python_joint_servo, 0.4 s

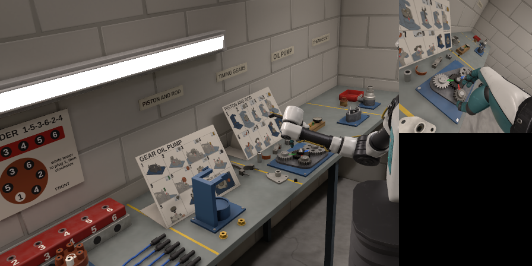R joints 16 41 92 -7 -104 90, 406 -595 977, 9 -17 -98, -18 -97 15, 44, tips 15 17 125, 23 76 125, 6 77 125, -10 40 66, -22 39 60. Torso joints 390. Base. Camera 179 997 1695, 37 -85 -38, -93 -36 -9
arm.servo_j([0.271, 0.716, 1.600, -0.117, -1.809, 1.575])
arm.gripper.move(0.044)
arm.move_thumb(0.015, 0.017, 0.125)
arm.move_index(0.023, 0.076, 0.125)
arm.move_middle(0.006, 0.077, 0.125)
arm.move_ring(-0.010, 0.040, 0.066)
arm.move_little(-0.022, 0.039, 0.060)
torso.move(0.390)
base.move(0.000, 0.000, 0.000)

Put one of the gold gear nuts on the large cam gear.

arm.servo_j([0.259, 0.586, 1.817, -0.386, -1.707, 1.694])
arm.move_thumb(0.015, 0.018, 0.125)
